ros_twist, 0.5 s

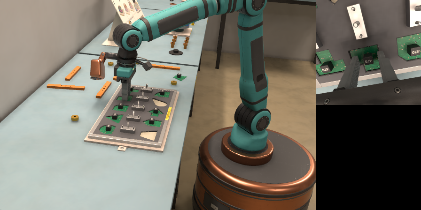R 635 383 33, 0 0 -100, 9 100 0, 34. Camera 462 1683 647, 4 -90 -44, -100 -7 6

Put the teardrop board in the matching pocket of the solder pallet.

twist: {linear: {x: 0.059, y: -0.101, z: 0.059}, angular: {x: 0.00, y: 0.00, z: -0.03}}
gripper: {position: 0.034}
